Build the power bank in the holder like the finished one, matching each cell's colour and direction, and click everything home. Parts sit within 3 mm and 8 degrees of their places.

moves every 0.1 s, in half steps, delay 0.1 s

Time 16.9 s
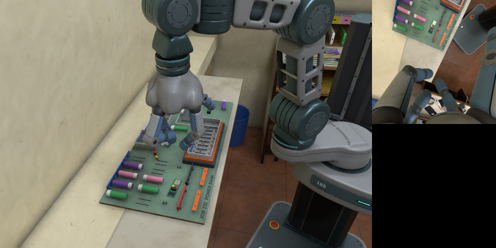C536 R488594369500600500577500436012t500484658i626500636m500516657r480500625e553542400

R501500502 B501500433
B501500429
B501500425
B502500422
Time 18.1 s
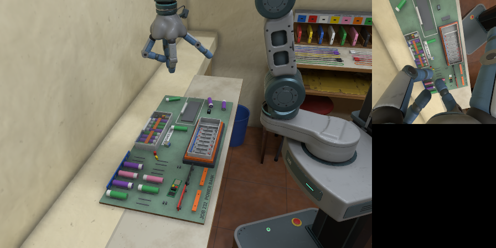C536 R485594462500600500519500402012t500484658i626500636m500516657r480500625e554542445

B501500447
B501500454
B501500462
R499500498 B501500470
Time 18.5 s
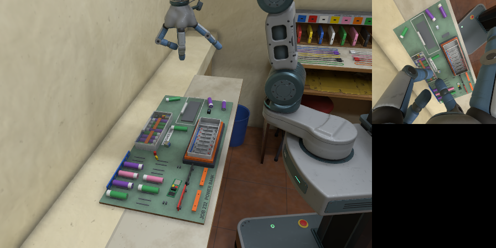C536 R494594482500600500503500400012t500484658i626500636m500516657r480500625e559542454

B500500479
B500500488
R498500496
hold
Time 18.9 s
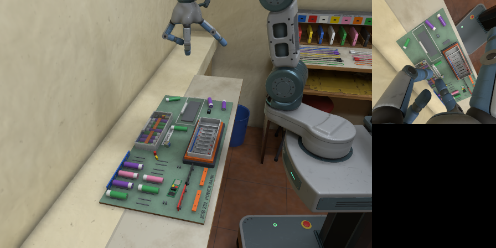C536 R498594489500600500497500400012t500484658i626500636m500516657r480500625e560542456

R499500498
hold
hold
hold
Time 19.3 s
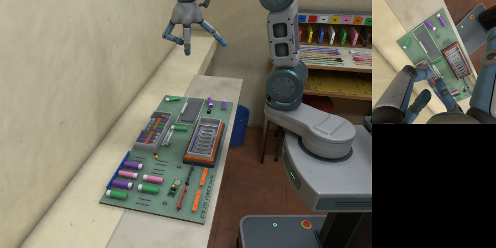C536 R497594489500600500497500400012t500484658i626500636m500516657r480500625e560542456

R490490489500508500500
R479486474500518500500
R460510453500534500500
R443542436500548500500
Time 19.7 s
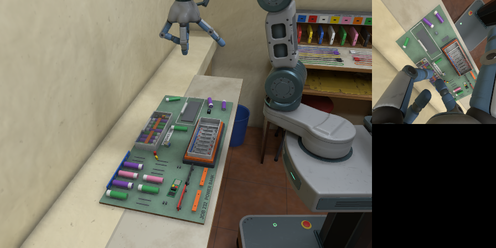C536 R493594483500600500484500401012t500484658i626500636m500516657r480500625e557542454

R434562425500554500500
R434568421500556500500
R435570423500556500500
R435572424501556502500
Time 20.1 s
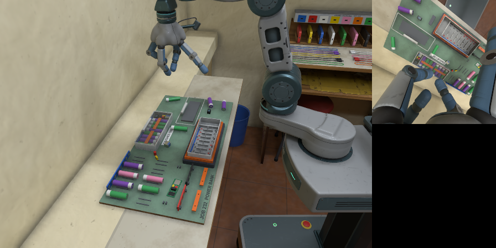C536 R479608467501600500445500416012t500484658i626500636m500516657r480500625e548543447

R435574424501554502500
R435574424498554501500
R436574426498556501500
R436574426501556502500
